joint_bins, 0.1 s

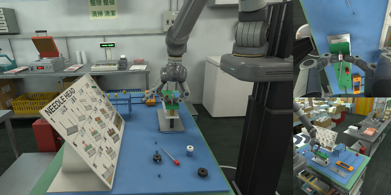R joints -49 27 -32 133 -143 -27 -172, 442 127 141, 7 -1 -100, 99 -15 8, 8, tips 0 -17 158, 30 120 161, 0 14 160, -30 119 162. Torso joints 884. Base. Camera 541 902 458, 1 -94 -35, -100 0 -3

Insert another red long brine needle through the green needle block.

128 128 128 128 128 128 128 12 128 128 128 128 128 128 128 128 128 128 127 129 128 128 128 128
